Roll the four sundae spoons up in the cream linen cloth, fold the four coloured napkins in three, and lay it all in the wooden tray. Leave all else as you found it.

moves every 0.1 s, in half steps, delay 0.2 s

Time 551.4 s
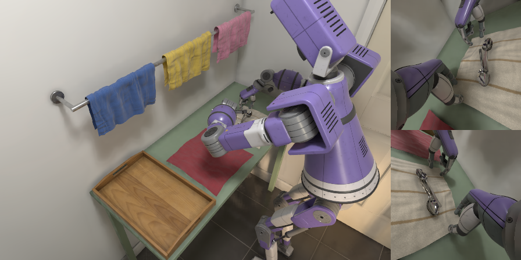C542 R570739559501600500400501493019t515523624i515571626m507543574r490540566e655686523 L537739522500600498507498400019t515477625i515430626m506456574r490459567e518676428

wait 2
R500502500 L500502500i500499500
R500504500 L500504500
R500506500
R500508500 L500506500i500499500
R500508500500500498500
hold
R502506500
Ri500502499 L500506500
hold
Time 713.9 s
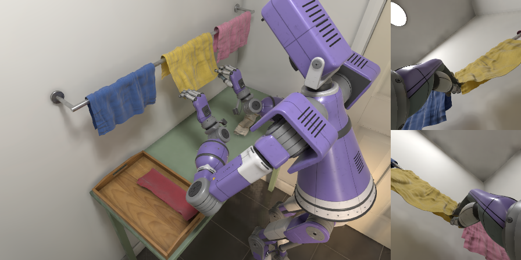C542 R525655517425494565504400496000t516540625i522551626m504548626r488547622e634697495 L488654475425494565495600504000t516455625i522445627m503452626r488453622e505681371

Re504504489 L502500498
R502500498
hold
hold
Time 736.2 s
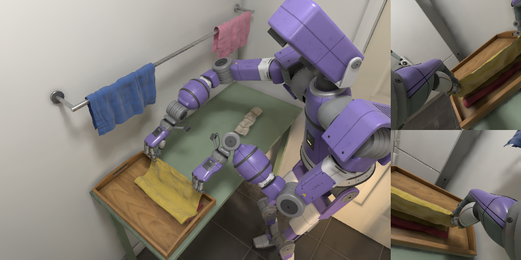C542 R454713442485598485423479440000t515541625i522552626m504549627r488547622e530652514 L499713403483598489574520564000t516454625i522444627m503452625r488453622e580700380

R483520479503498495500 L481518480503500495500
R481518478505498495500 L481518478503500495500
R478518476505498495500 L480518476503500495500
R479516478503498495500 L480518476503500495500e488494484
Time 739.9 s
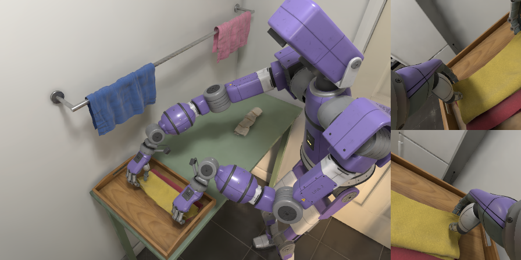C542 R439730424498600494425494435028t515526625i521568625m504569626r487566622e520660473 L484730386495600497575506565028t515474625i521431626m504430626r487431623e573696372

R495486495 L494484493
R495478497 L497478497t500499500
R498470500 L500470502
R503466505 L505466505
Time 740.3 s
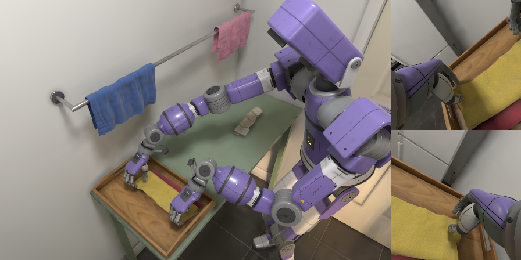C542 R437727422498600494425495435030t515524624i521570625m504569625r487569621e520659470 L483727384495600497575506565031t515476625i521431625m504431626r488430622e571695369

R509460514495500505500e495478569 L511460514497500503500
R517454523490500510500e500478596 L519456522492500510500
R530458536488500513500 L530458536486500513500
R541462546486500513500 L540462544485500514500
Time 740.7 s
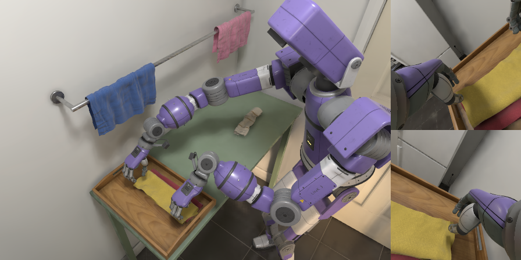C542 R438719424495600492425491435030t515524624i521570625m504569625r487570621e519655479 L484719385493600495575508565030t515476625i521431625m504431626r488430622e570694369

R543468548486500513500 L541468548486500513500
R540480541488500511500 L536480543490498512500
R526490523 L522492526
L506498509498500502500e500500498
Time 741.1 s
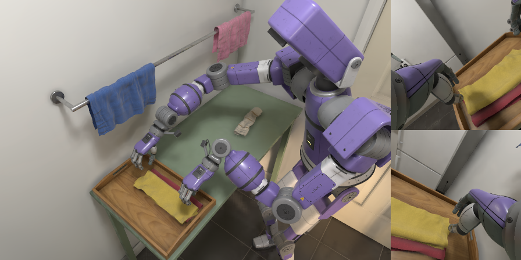C542 R446712433485597483426478436030t515524624i521570625m504569625r487570621e524652502 L492712395483597486574523564030t515476625i521431625m504431626r488430622e574696372

hold
R498502498500500500500
hold
hold
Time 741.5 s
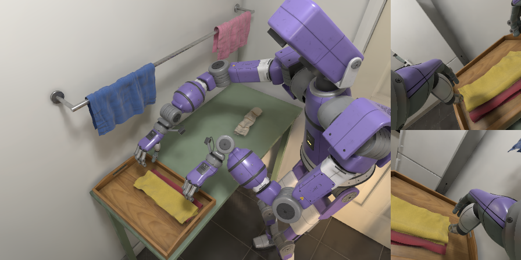C542 R448711435483597482426475437030t515524624i521570625m504569625r487570621e526652508 L494711396480597484573525564030t515476625i521431625m504431626r488430622e575697373

R506498499498502502500t500498500i500502500m500502500r500502500 L501498496498502502500t500502500i500497501m500497500r500498500
R512496497497504507500t500496500i500504500m500504500r500504500 L503494493497504505500t500504500i500496501m500496500r500496500
R521492495494506511500r500504500 L506492489492506512500i500497500r500497500
R531488493492508518500 L507488484490508519500
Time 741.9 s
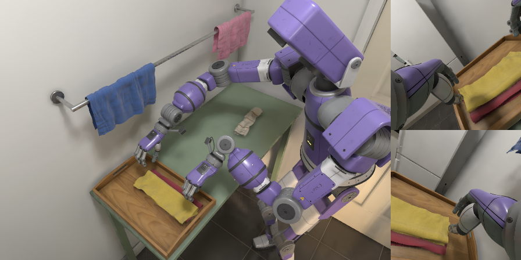C542 R449711435482596481426474438032t515524624i521571625m504570625r487571621e527652509 L494711396479596484573526563032t515477625i521429626m504429626r488429622e575697372

R541486491489512523500 L507484478489512523500
R546482488486516528500 L508480472486514528500
R548480487484516532500 L510480471484516530500
R546480488484516532500 L511482473486516530500
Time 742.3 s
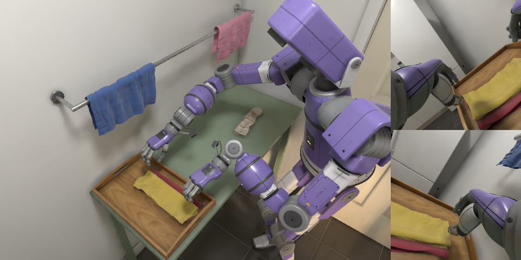C542 R456708433467591476427459446038t515521624i521573625m504573625r487574622e534659515 L494707392464591479572542555037t515480625i521427625m504427626r488426622e579698366

R548480487486518532500e567576498 L510482471486516530500e533492437
R549482489486518532500 L510482471484516530500
R548482487486516530500 L508480470484514530500
R548484487486516530500 L508482472486514528500
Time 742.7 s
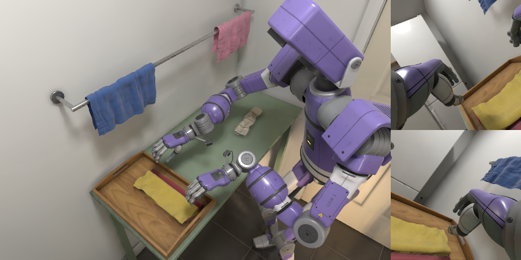C542 R465702430443578473433437460038t515521624i521574625m504573625r487574622e548677516 L496703385442577475566563540038t515480625i521427625m504427626r488426622e587698352

R546484486486516532500 L508482472486516528500
R548484485484518532500 L508482470484516530500
R548484485486518530500 L508482470484514530500
R546486486488516529500e572544447 L508484472486514528500e521474455
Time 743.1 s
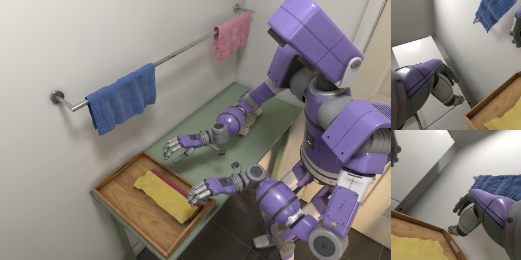C542 R475697427424559473446420475038t515521624i521574625m504573625r487574622e564692510 L497698379424559475554580525038t515480625i521427625m504427626r488426622e595695340

R540488487488514527500e556530457 L507486474487514525500
R534490488489512523500 L506488478490512521500
R525492491493508516500 L503494485493508514500
R515494493496506509500 L500496492496504509500
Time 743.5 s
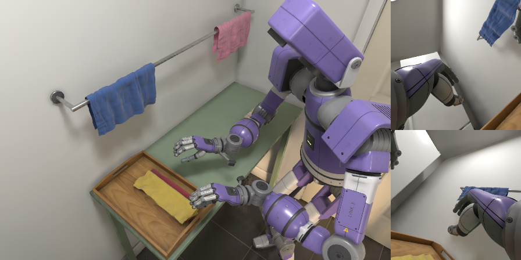C542 R484693425411540478462408489038t515521624i521574625m504573625r487574622e580702500 L498693373411540478538592511038t515480625i521427625m504427626r488426622e600689330

hold
L500498498
hold
hold
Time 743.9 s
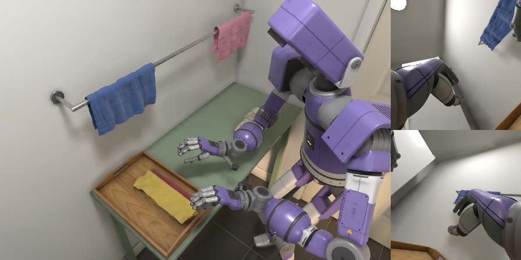C542 R487692424408534480467406493038t515521624i521574625m504573625r487574622e583703496 L498692372408534480534594507038t515480625i521427625m504427626r488426622e601688328

hold
B501502498
B502505493
B504508488
B506512484
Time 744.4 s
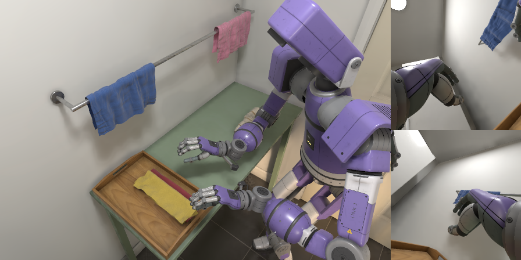C542 R486692424408534480467406493038t515521624i521574625m504573625r487574622e583703496 L498692372408534480534594507038t515480625i521427625m504427626r488426622e601687328

B508515480
B509518476
B511521471
B512524468
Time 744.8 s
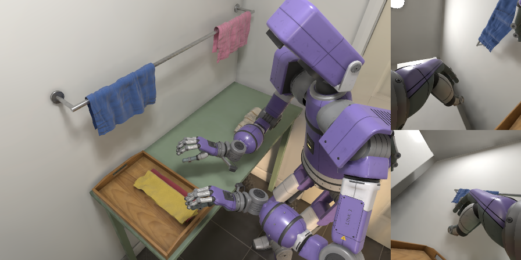C542 R485692425407534485466406495038t515521624i521574625m504573625r487574622e585703493 L493692372407534485534594506038t515480625i521427625m504427626r488426622e595687323

B514526464
B515528461
B517531457
L500502498 B517533455
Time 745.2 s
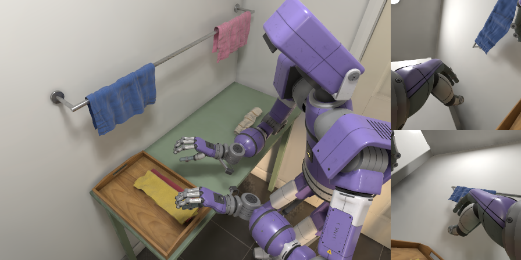C542 R482692426406534494466406498038t515521624i521574625m504573625r487574622e588703484 L485692373406534494534594502038t515480625i521427625m504427626r488426622e582688315

B519535452
B519536450
B520536450
B521538448
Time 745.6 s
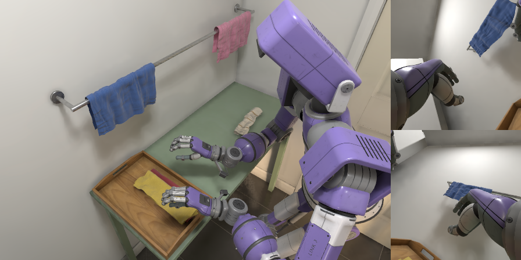C542 R478692429406534507466406503038t515521624i521574625m504573625r487574622e591703472 L474692376406534507534594498038t515480625i521427625m504427626r488426622e562688305

B521538447
B520538447
B520538448
B521538448
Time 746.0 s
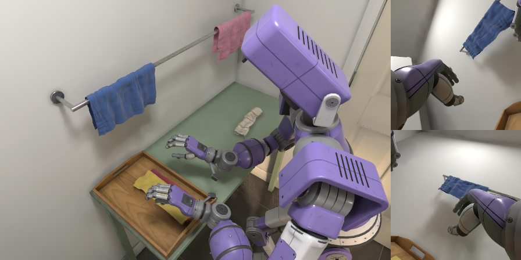C542 R474692432409534522467406508038t515521624i521574625m504573625r487574622e592703457 L461692381409534522534594492038t515480625i521427625m504427626r488426622e538688297

B520537449
B520536450
B519535452
B518533453
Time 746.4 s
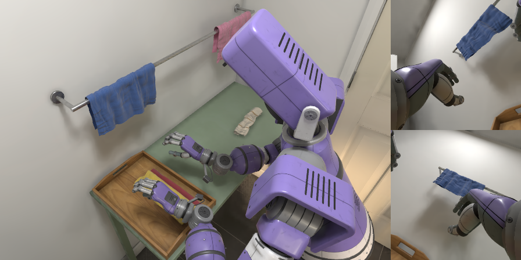C542 R471692436413534536468406513038t515521624i521574625m504573625r487574622e592703443 L450692387413535536532594487038t515480625i521427625m504427626r488426622e512688293

B517531457
B515529460
B514527463
B513524467
